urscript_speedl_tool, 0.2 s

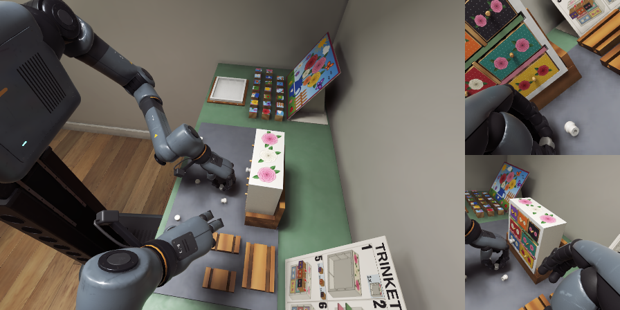R -85 479 183, -18 91 38, 90 -1 44, 74, tips 17 1 124, 28 92 125, 6 92 125, -13 40 66. L -27 659 408, 0 100 0, -99 0 15, 7, tips 17 -36 123, 25 -60 125, 6 -58 124, -13 -42 57. Base. Camera 719, 1 77 64, 100 -2 0

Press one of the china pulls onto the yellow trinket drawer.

speedl(in_tool([0.000, 0.000, 0.000, 0.00, 0.00, 0.00]), a=5) # right
rq_move(58) # right
set_thumb([0.000, 0.000, 0.000]) # right
set_index([0.000, 0.000, 0.000]) # right
set_middle([0.000, 0.000, 0.000]) # right
set_ring([0.000, 0.000, 0.000]) # right
speedl(in_tool([0.004, 0.025, -0.011, 0.06, -0.09, 0.09]), a=5) # left
rq_move(255) # left
set_thumb([0.000, 0.000, 0.000]) # left
set_index([0.000, 0.000, 0.000]) # left
set_middle([0.000, 0.000, 0.000]) # left
set_ring([0.000, 0.000, 0.000]) # left
set_base([0.000, 0.000, 0.00])
